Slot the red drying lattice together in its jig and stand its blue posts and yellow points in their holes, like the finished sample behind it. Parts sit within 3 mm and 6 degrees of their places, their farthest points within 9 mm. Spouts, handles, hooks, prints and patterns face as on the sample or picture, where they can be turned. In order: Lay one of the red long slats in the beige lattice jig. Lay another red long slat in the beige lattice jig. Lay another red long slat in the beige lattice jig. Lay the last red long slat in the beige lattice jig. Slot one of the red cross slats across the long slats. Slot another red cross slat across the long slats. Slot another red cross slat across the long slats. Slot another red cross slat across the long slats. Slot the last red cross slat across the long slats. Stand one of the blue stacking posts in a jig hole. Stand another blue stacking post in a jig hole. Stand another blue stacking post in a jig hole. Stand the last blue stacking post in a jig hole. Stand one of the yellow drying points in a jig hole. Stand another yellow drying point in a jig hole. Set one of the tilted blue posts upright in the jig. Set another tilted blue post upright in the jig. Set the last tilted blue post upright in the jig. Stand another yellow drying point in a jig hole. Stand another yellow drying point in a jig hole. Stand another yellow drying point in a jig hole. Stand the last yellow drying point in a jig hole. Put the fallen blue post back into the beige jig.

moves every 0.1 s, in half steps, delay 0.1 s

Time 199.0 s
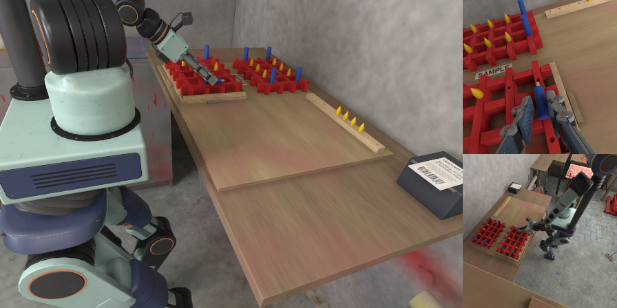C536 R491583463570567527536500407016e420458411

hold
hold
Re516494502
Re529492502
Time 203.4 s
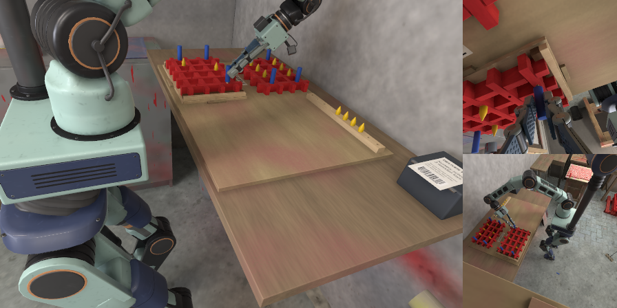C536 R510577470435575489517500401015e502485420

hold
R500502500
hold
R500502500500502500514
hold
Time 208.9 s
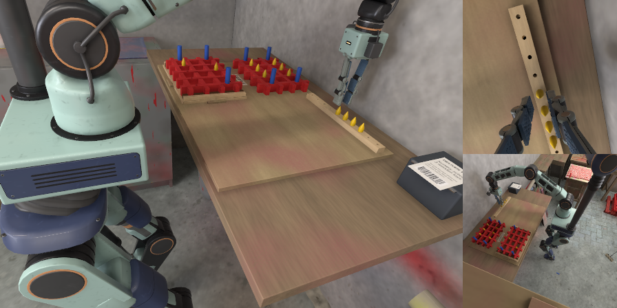C536 R590580445500600500593500537024e520488397

R500522500
R500530500
R500528500
R500522500
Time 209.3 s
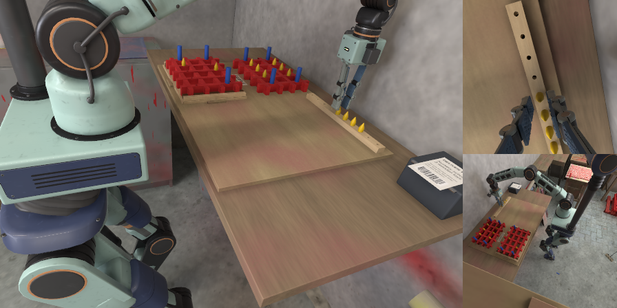C536 R590585445500600500593500537024e521490398

R500514500
hold
hold
R500500500499500498476
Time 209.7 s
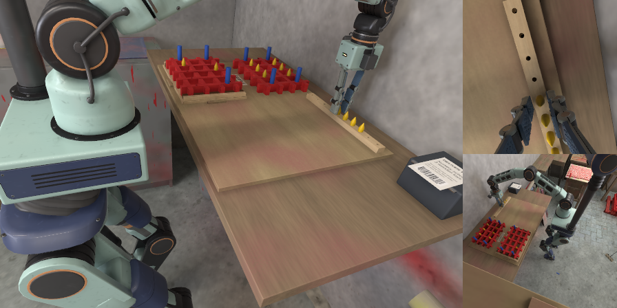C536 R590587445500600500593500537024e521491398

R500500500
hold
hold
R500498500
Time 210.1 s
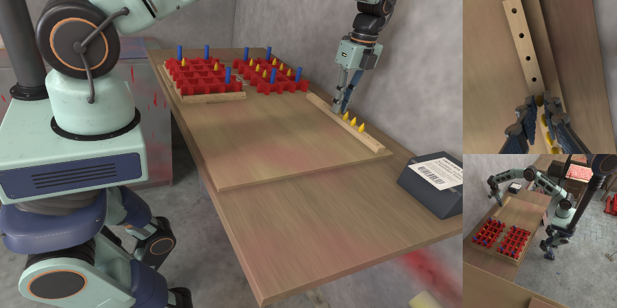C536 R590587445500600500593500537013e521490398

R500488500
R500472500
R496452502
R488440507
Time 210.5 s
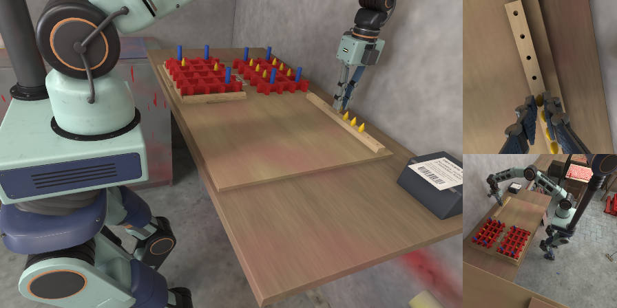C536 R590583445500600500593500537012e520489398

R463444525
R435460541
R420476552
R415490555
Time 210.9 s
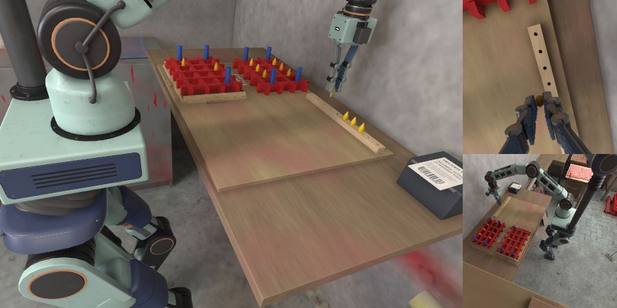C536 R580573451501600500593499537012e514481398

R417496554
R416498552
R416498552
R417498554
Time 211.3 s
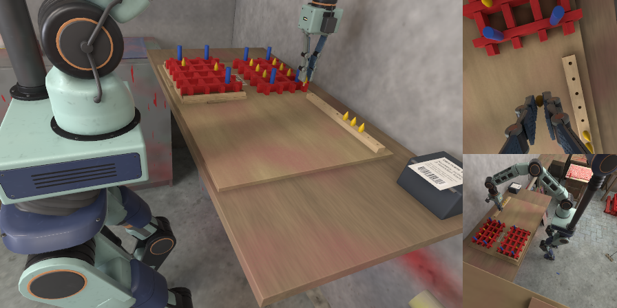C536 R562572463501600499593500537012e505473402

R417498556
R417498554
R417498554
R415498555
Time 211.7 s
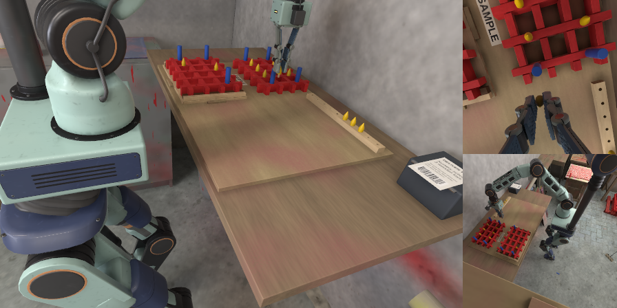C536 R543571475500600499593500537012e498469407

R417498554
R415498555
R415498555
R417498554
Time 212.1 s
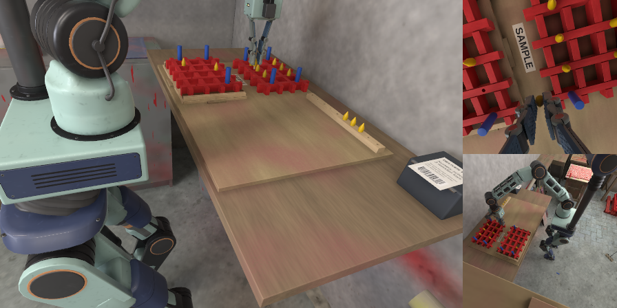C536 R525571486500600499593500537012e490468413

R417498554503502501500
R418498553
R415500555
R418504551
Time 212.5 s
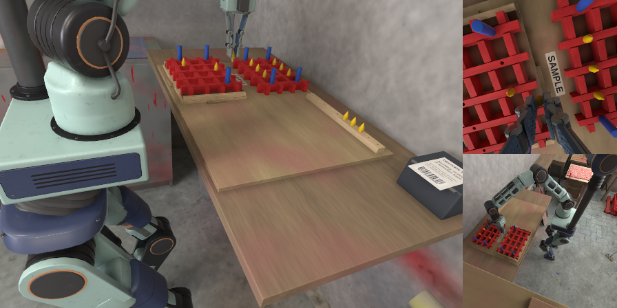C536 R506570498500600500593500536012e484468419

R427510547
R443516538
R461520526
R481520511
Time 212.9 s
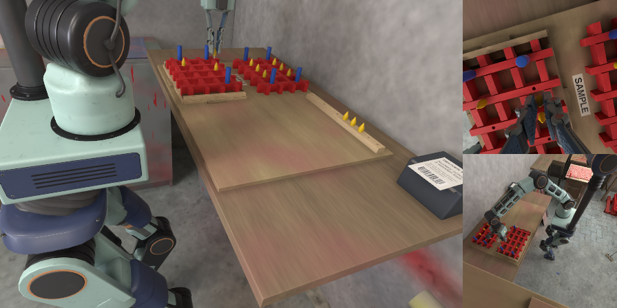C536 R492573507500600500593500536012e478471426

R493514503
R498510501
hold
hold
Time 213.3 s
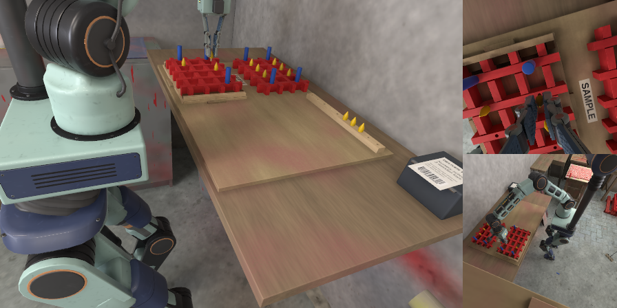C536 R490576508500600500593500536012e477473428

hold
R502508499497500499500
R502516499
R500518500497500499500
R500512500
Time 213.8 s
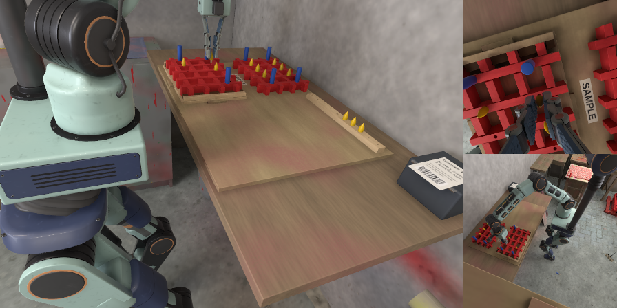C536 R490578508500600499593500536012e477474429

R500512500
R500514500
R500514500
R500512500
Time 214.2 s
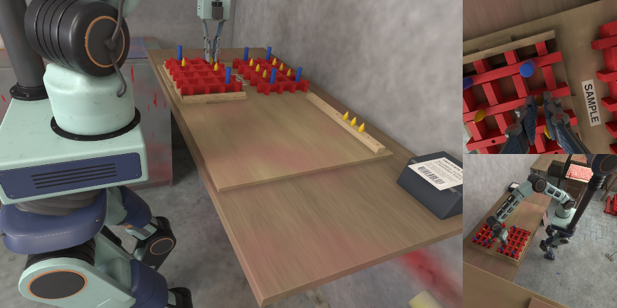C536 R490581508500600498593500536012e477475430

R500510500
hold
hold
R500506500500500500511
hold
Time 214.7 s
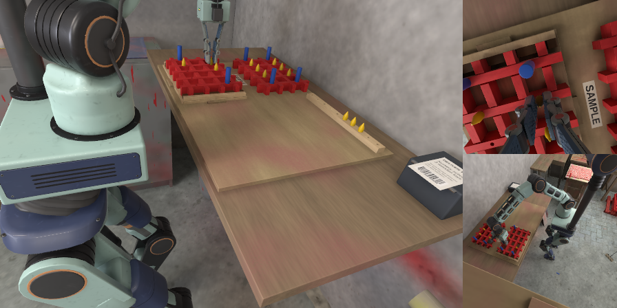C536 R490582508500600498593500536012e478476430

hold
hold
R500490500
R500474500
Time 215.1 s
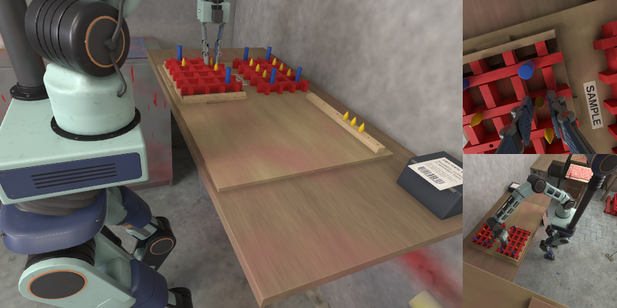C536 R490582508500600498593500536024e478476430

R505454496
R515438489
R535442476
R562464458
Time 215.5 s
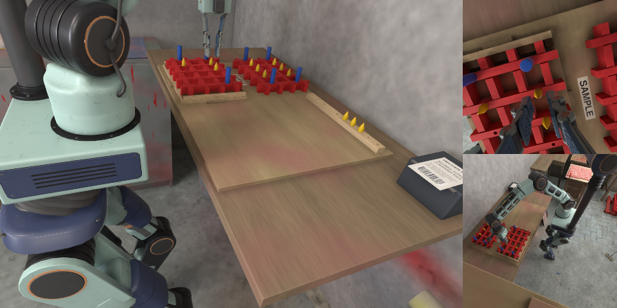C536 R491573507501600499593500536024e477472427

R579486446
R586498443
R585506441
R584508442
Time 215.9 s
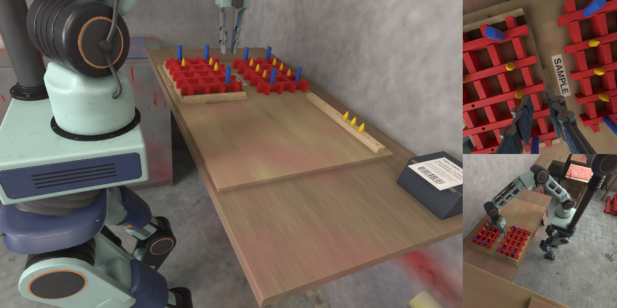C536 R507569496500600499593500536024e483467419

R584508442500498500500
R584508442
R584508442
R585508441
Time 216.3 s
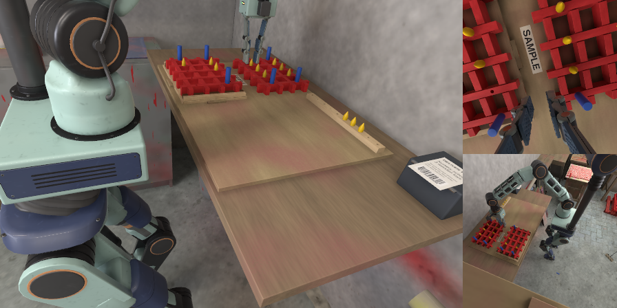C536 R525570484500600499593500537024e490466412

R584508442
R584508442
R584508442500500500500
R584506442
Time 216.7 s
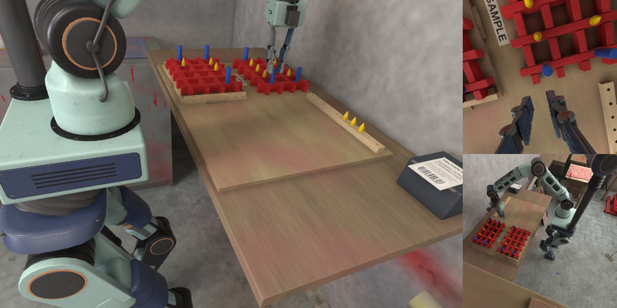C536 R544572471500600499593500537024e497468406

R585506441
R584508442
R584508442
R584508442
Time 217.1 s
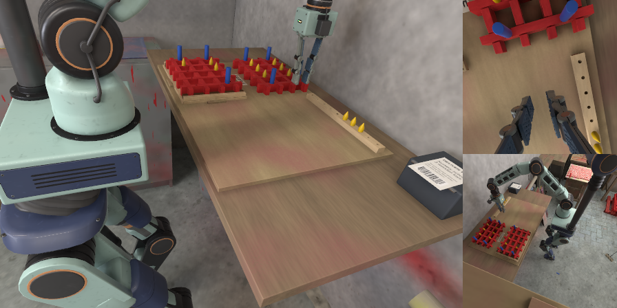C536 R562574458500600500593500537024e505472400

R584508442500500500500
R584508442
R577510447
R567512453
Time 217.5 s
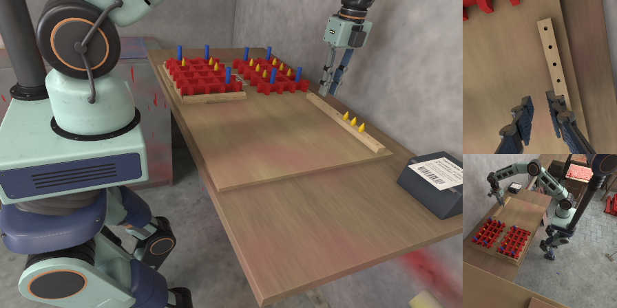C536 R581575446499600500593501537024e514479396

R552514464
R533516477
R517514488
R507510497
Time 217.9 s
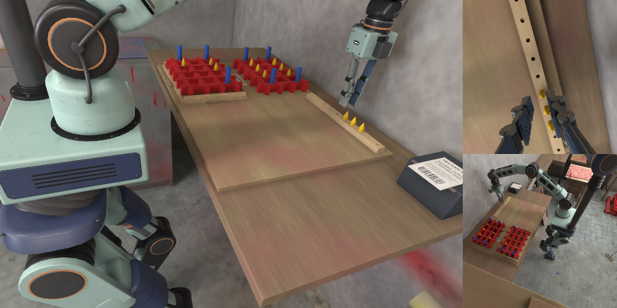C536 R592578438499600500593501537024e520486394

hold
hold
hold
R500512500
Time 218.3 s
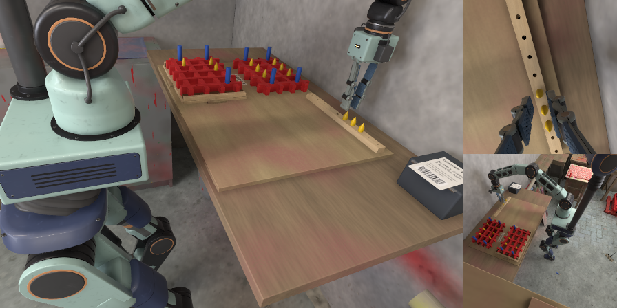C536 R593580437500600500593500537024e521487394

R500524500
R500532500
R500530500
R500522500
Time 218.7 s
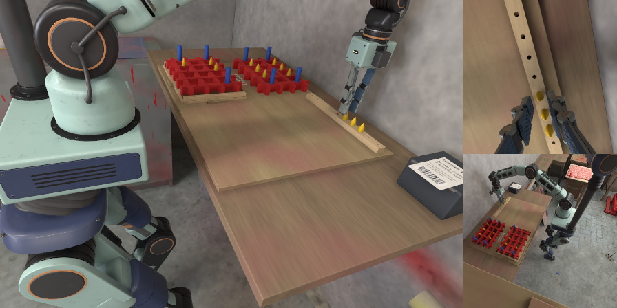C536 R593584437500600500593500537024e522489394

R500514500
hold
hold
R500500500
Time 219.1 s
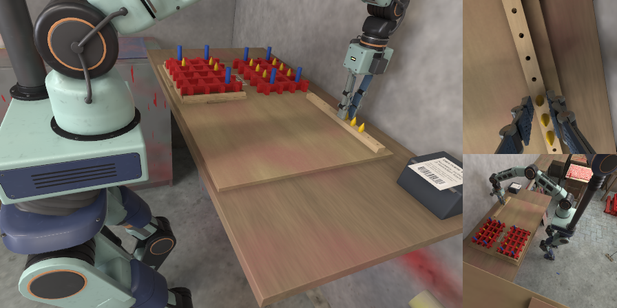C536 R593587437500600500593500537024e522490394

R500500500500500500476
hold
hold
hold
